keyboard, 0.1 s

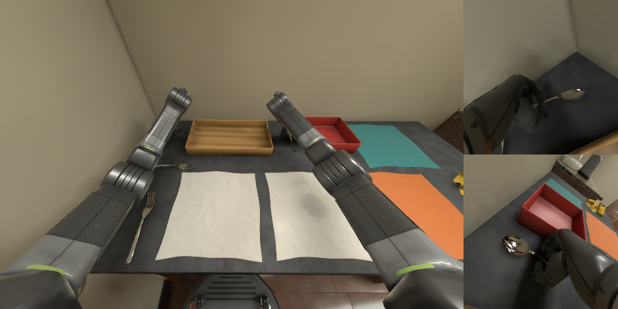R 277 481 555, 0 99 14, 100 0 0, 14, tips 17 26 107, 17 68 107, 6 44 74, -10 40 66, -21 39 60. L -285 455 539, 0 99 11, 100 1 -6, 0, tips 18 -36 106, 20 -53 109, 6 -45 63, -10 -43 56, -22 -42 51. Base. Head 0 43. Camera 488, 0 73 68, 100 0 0

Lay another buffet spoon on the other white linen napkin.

R> x1
